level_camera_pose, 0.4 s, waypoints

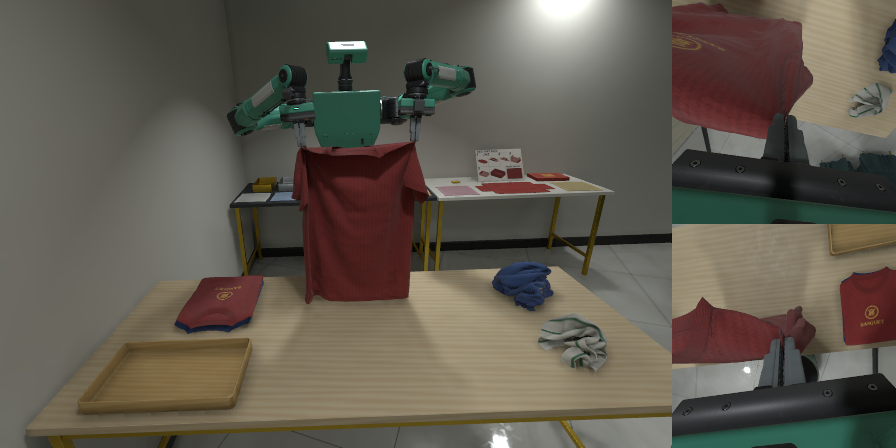R -119 155 1199, 8 98 -19, -100 8 -3, 4. L 255 151 1208, -6 98 -20, 100 6 2, 3. Base. Camera 797, -1 35 94, 100 3 0
R470539550508598481400508497004 L564538552494598480600506502003 B500500500

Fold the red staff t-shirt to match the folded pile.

R470538550508598481400508497001 L564537552494598480600506502000
